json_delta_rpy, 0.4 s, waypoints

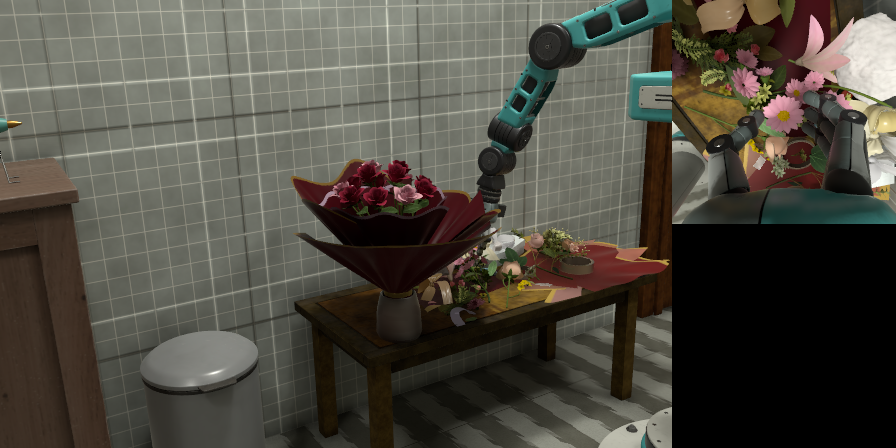R 546 205 106, 15 17 -97, 95 -29 10, 41, tips 0 -29 122, 19 26 123, 0 28 124, -19 26 123. Camera -714 1235 604, 86 -43 -25, -46 -89 -6

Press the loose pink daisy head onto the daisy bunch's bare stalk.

{"arm": {"position": {"x": 0.2, "y": -0.2, "z": 0.5}, "rotation": {"roll": -0.5, "pitch": 0.0, "yaw": 0.1}, "grip": 0.21, "thumb": {"thumb_x": 0.0, "thumb_y": 14.8, "thumb_z": -3.3}, "index": {"index_x": 0.0, "index_y": -7.6, "index_z": -1.0}, "middle": {"middle_x": 0.0, "middle_y": -10.0, "middle_z": -2.0}, "ring": {"ring_x": 0.0, "ring_y": -7.6, "ring_z": -1.0}}}
